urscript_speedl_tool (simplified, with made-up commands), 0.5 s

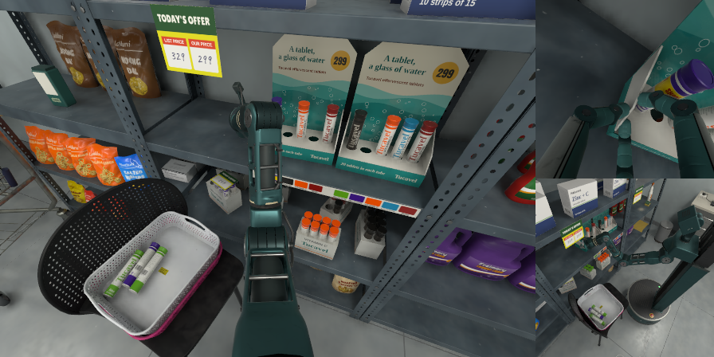R -18 367 631, 25 59 77, 95 0 -31, 20, tips 0 -1 148, 23 13 152, -24 14 153. Base. Head 9 43. Camera 851, 0 68 74, 100 0 0

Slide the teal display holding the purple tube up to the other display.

speedl(in_tool([0.001, 0.007, 0.001, 0.01, 0.00, -0.01]), a=5)
rq_move(201)
set_thumb([0.000, -0.033, 0.013])
set_index([0.016, 0.008, 0.002])
set_middle([-0.017, 0.008, 0.001])
set_base([0.000, 0.000, 0.000])
set_head([0.00, 0.00])
